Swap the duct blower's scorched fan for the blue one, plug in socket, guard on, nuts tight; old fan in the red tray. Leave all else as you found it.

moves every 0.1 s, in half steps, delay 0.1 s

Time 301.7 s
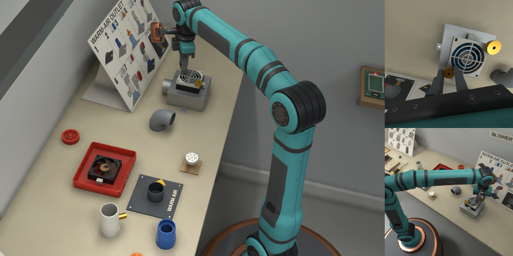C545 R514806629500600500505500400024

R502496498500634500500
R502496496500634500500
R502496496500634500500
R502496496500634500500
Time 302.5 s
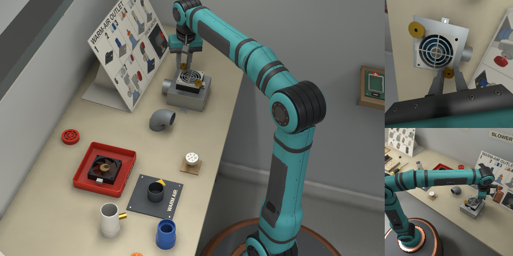C545 R514806629500600500400500509024

R502496496500632500500
R500496496500634500500
R500496496500634500500
R500496496500634500500
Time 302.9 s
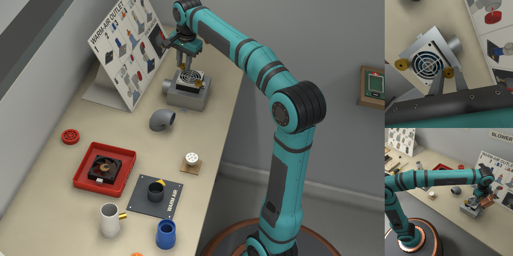C545 R514806629500600500430500571024

R500496496500632500500
R500496496500628500500
R500496498500608500500
R502496498500580502500
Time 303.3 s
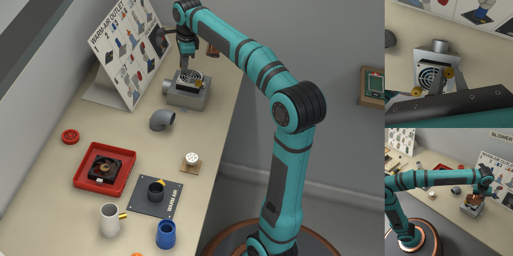C545 R514806629500600500508500600026

R502496498500546502500
hold
hold
hold
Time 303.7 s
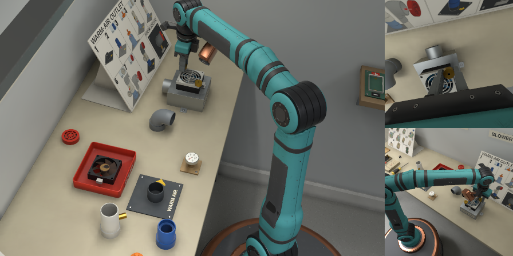C545 R514806629500600500527500596025

R502496496500530500500
R502496496500558500500
R502496498500582500500
R500496498500582500500
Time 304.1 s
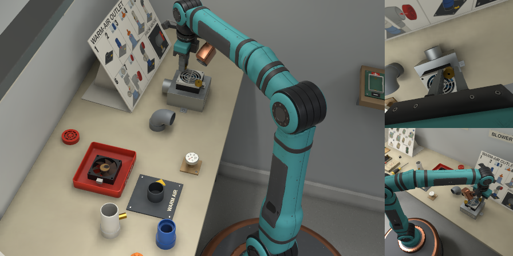C545 R514806629500600500545500589025

R500496498500560500500
hold
hold
hold
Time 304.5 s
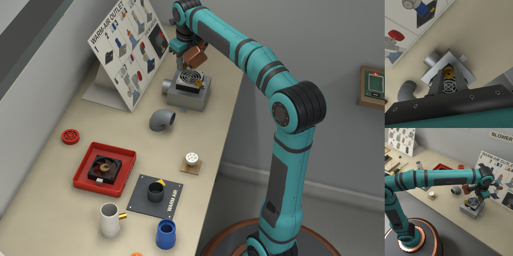C545 R514806629500600500571500570025

hold
R502498496500462500510
R502498496500422500509
R502498498500388500500
R500496498500380500500
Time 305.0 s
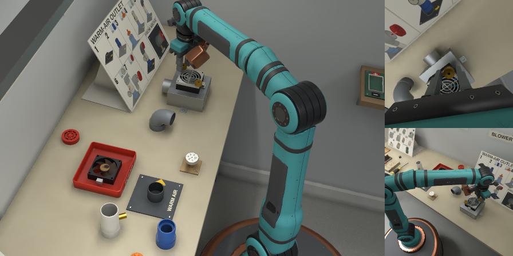C545 R514806629500600500550500586034

R500496498500380500500
R500496498500380500500
R502498498500382500500
R502498498502382500500
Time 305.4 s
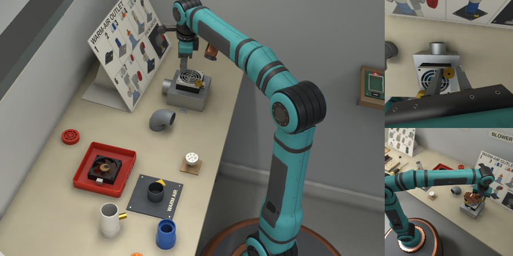C545 R514806629500600500472500596034

R502498498502382500500
R502496496502394500466
R500496498500462500500
R500496498500540500500
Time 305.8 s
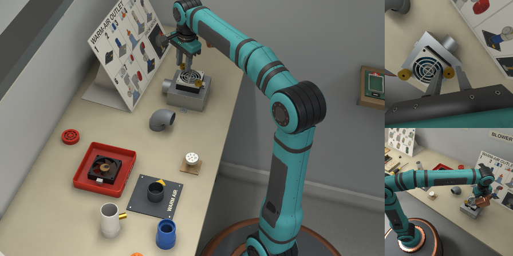C545 R514806629500600500423500563025

R500496498500600500500
R502498498500620500500
R502498498500626500500
R502498498500622500500
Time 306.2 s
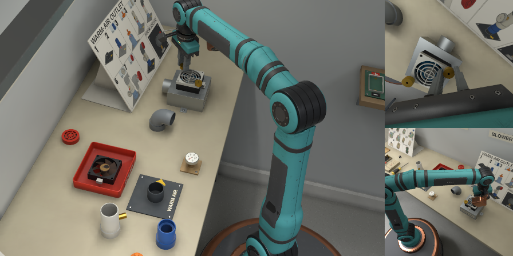C545 R514806629500600500466500594026

R502498498500602500500
R500498498500574500500
R500496498500544500500
hold
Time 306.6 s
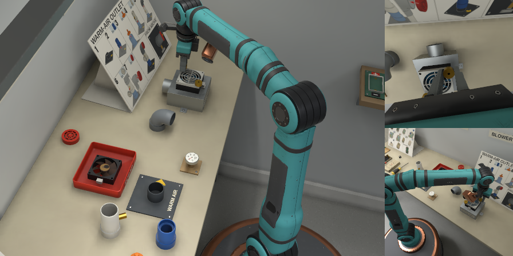C545 R514806629500600500522500598025

hold
hold
R502496498500456500510
R502496498500410500509
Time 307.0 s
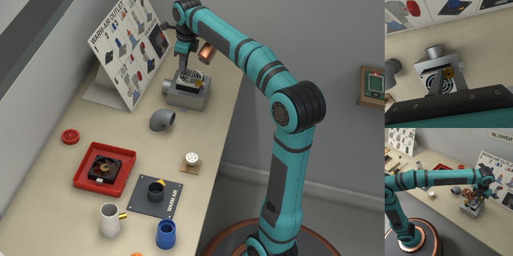C545 R514806629500600500523500597030

R502498498500374500500
R500498496500366500500
R500498496502366500500
R500496496502368500466
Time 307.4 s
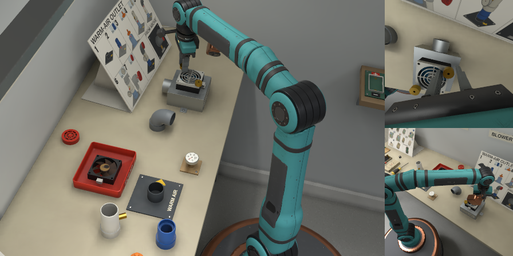C545 R514806629500600500448500586034

R502496498502428500500
R502496498500512500500
R502496498500584500500
R502496498500616500500
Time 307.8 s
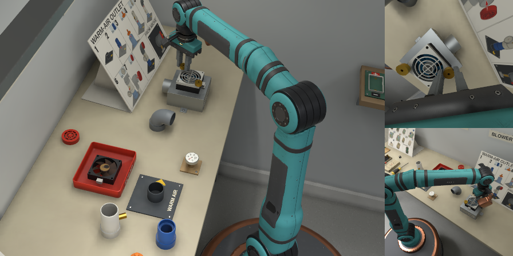C545 R514806629500600500431500572025

R502496498500624500500
R502496498500626500500
R500498498500608500500
R500498498500584502500
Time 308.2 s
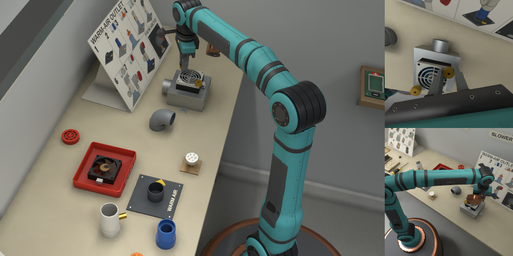C545 R514806629500600500497500600026

R500498498500552502500
hold
R502498498500510500500
hold
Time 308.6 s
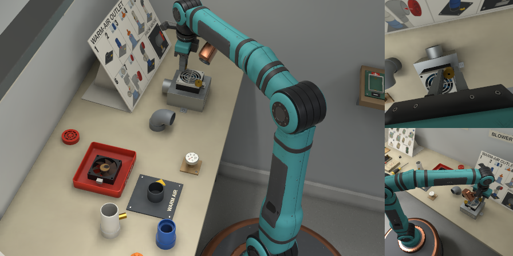C545 R514806629500600500526500596025

hold
R502498498500454500510
R502498498500410500509
R502498498500374500500
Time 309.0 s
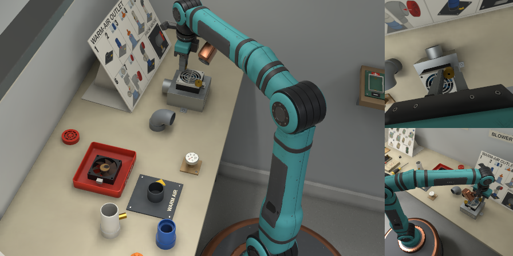C545 R514806629500600500515500599035

R500496496502368500500
R500496496502366500500
R500496496502368500466
R502496498500426500500
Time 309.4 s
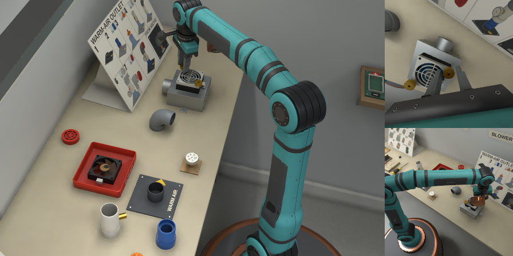C545 R514806629500600500433500574025

R502498498500510500500
R502498498500584500500
R502498498500618500500
R502498498500626500500
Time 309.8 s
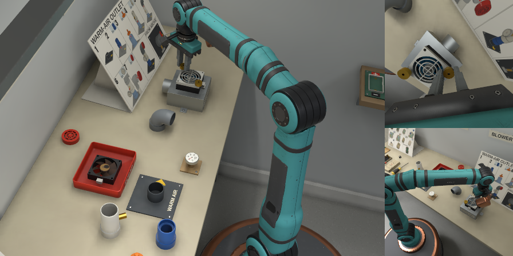C545 R514806629500600500452500588026

R502498498500626500500
R502496498500608500500
R500496498500582500500
R500496498500552500500
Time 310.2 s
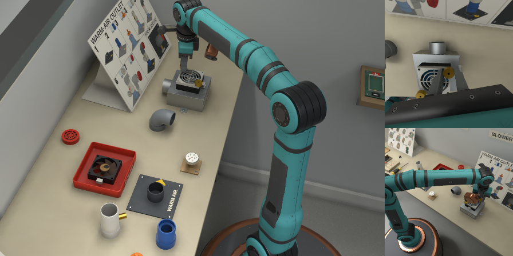C545 R514806629500600500516500599026

R500496498500526500500
hold
hold
R502498498500456500510
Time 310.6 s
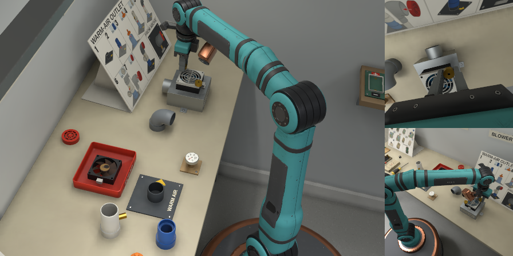C545 R514806629500600500527500596025

R502498498500410500509
R502498498500374500500
R502496496500366500500
R500496496500366500500
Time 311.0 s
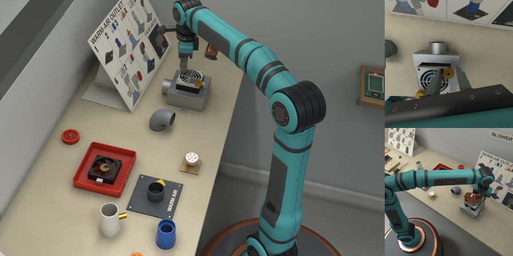C545 R514806629500600500476500597034

R500496496500368500466
R500498498502428500500
R502498498502512500500
R502498498502584500500
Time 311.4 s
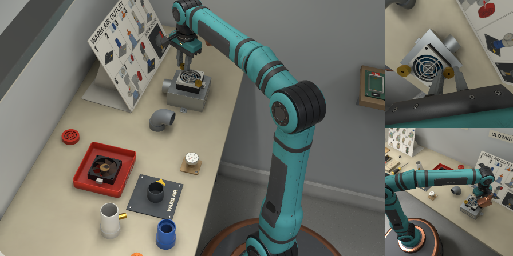C545 R514806629500600500426500568025

R502498498500616500500
R502498498500624500500
R500498498500626500500
R500498498500608500500
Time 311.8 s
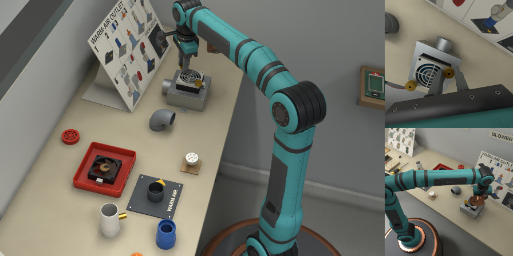C545 R514806629500600500488500599025

R500498498500584502500
R502496498500552502500
hold
R502496496500508500500
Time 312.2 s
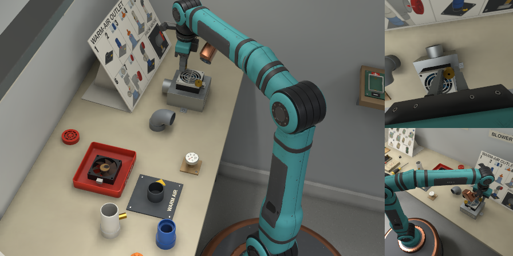C545 R514806629500600500525500597025

hold
hold
R502496498500456500510
R502496498500412500509
R502496498500374500500
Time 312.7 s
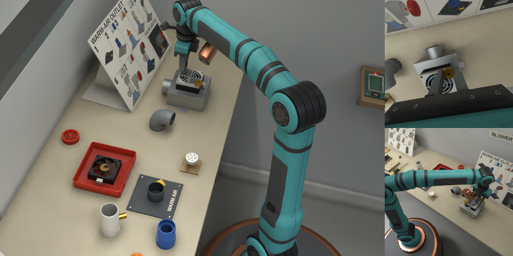C545 R514806629500600500515500599035

R500498498500366500500
R500498498502366500500
R500498498502368500466
R502498496502428500500
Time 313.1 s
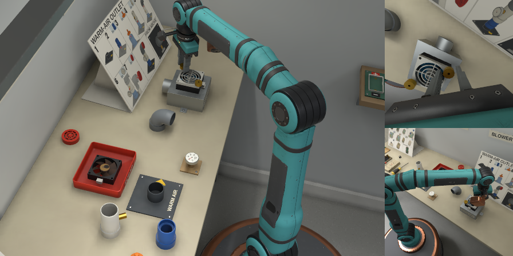C545 R514806629500600500440500580026

R502496498500510500500
R502496498500584500500
R502496498500616500500
R500496498500626500500
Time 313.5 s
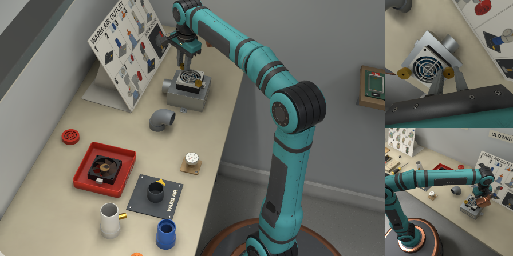C545 R514806629500600500452500588026

R500496496500626500500
R500498498500608500500
R502498498500584500500
R502498498500552500500
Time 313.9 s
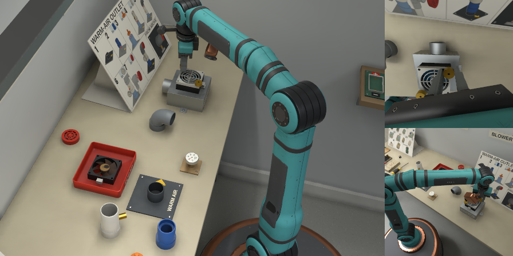C545 R514806629500600500516500599026

R502498498500526500500
hold
hold
R500498498500456500510
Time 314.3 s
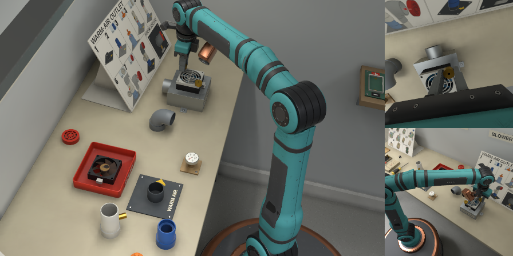C545 R514806629500600500527500596025

R500498498500410500509
R502496498500374500500
R502496496500368500500
R502496496500366500500
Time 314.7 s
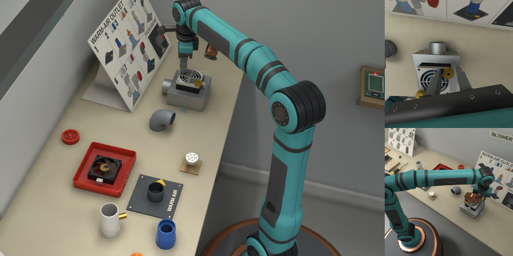C545 R514806629500600500476500597034

R500498496500368500466
R500498498502428500500
R502498498502512500500
R502498498502584500500
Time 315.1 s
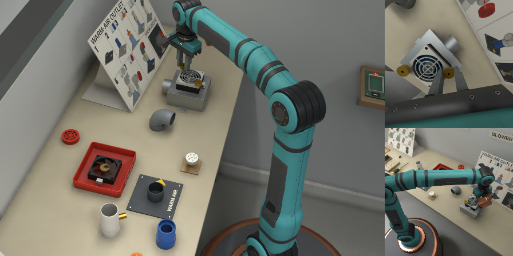C545 R514806629500600500426500568025

R502498498500616502500
R502498498500624502500
R500496498500626500500
R500496498500608500500
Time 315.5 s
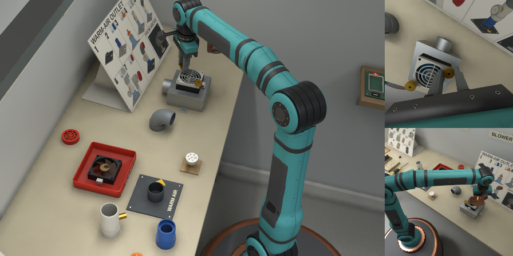C545 R514806629500600500488500599025

R500496498500584500500
R502496498500552502500
hold
R502498496500508500500
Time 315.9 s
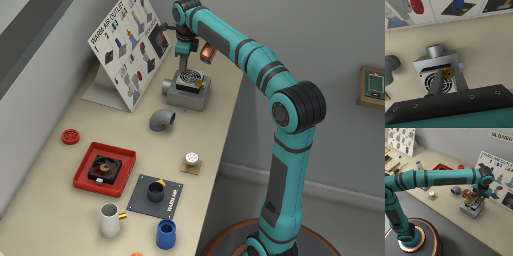C545 R514806629500600500525500597025

hold
hold
R502498498500456500510
R502498498500410500509
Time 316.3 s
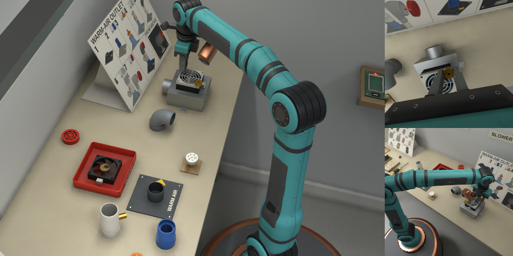C545 R514806629500600500515500599035

R500498498500374500500
R500496498500366500500
R500496496500366500500
R502496498502368500466
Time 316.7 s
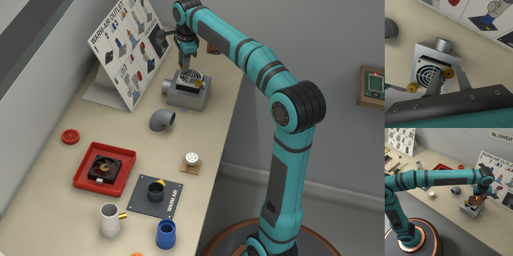C545 R514806629500600499448500586034

R502498498502428500500
R502498498502512500500
R502498498500584500500
R502498498500616500500
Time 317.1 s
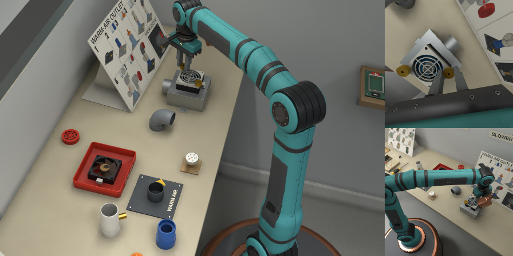C545 R514806629500600500437500578025

R502496498500624500500
R500496496500626500500
R500496496500608500500
R500496498500584500500
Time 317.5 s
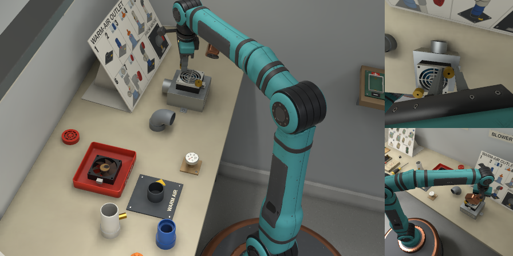C545 R514806629500600500504500600026

R502498498500552500500
R502498498500526500500
hold
hold
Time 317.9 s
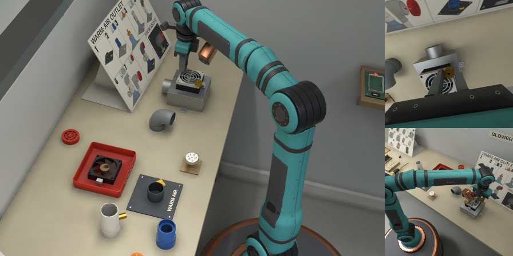C545 R514806629500600500527500596025

R500498498500456500510
R500498498500412500509
R502498498500374500500
R502496496500366500500
